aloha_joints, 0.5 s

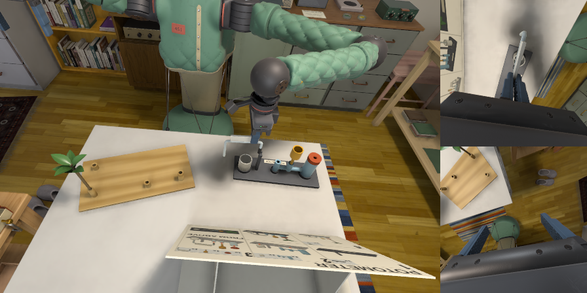R joints 128 55 -100 107 117 -105 53, 655 -312 402, 0 0 -100, 0 -100 0, 110. L joints 97 58 -84 107 97 -99 -33, 734 323 191, 0 0 -100, -99 -13 0, 4. Torso joints 446. Camera 1210 258 713, -63 -4 -77, -14 99 6
[1.688, 1.013, -1.474, 1.861, 1.690, -1.732, -0.577, 0.04, 2.240, 0.960, -1.746, 1.860, 2.042, -1.825, 0.926, 1.00, 0.446]

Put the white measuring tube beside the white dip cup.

[1.639, 1.138, -1.476, 1.897, 1.651, -1.699, -0.762, 0.00, 2.239, 0.962, -1.746, 1.860, 2.042, -1.825, 0.924, 1.00, 0.446]
